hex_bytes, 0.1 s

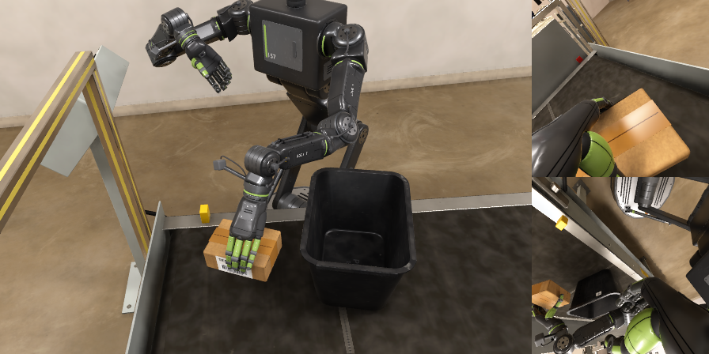R -186 589 1125, 39 13 -91, 43 85 31, 46, tips 15 17 124, 21 77 125, 4 77 125, -12 78 122, -27 80 109. L -105 822 723, -5 99 14, 35 -12 93, 96, tips 15 14 120, 21 -117 116, 4 -117 118, -12 -117 115, -29 -121 88. Camera 1012, -4 64 76, 100 6 0

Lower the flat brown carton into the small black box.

81882A82180D84F8DE86380080080080080080080080080080080080080080080081581E7027D77E18EE000800800800800800800800800800800800800800800800
